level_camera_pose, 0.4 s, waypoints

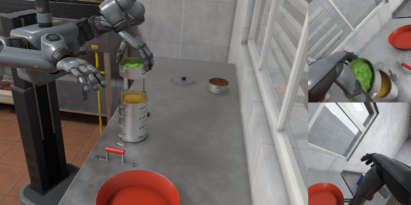R -169 407 800, 43 80 -41, 45 -59 -67, 96, tips 17 -27 115, 31 120 115, 6 121 116, -19 121 112. L -69 433 1109, -2 100 2, -92 -3 40, 96, tips 17 15 120, 30 -112 119, 6 -115 121, -18 -110 120. Base. Camera 764, 2 47 88, 100 -3 0
R458602450543580459545441433096t500500500i500500500m500500500r500500500 L483608527498600502408497540096t500500500i500500500m500500500r500500500 B500500500

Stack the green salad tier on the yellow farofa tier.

Rt501500499i500500499 L482620524498600501409497540096t498468503i500521505m500519503r500508502
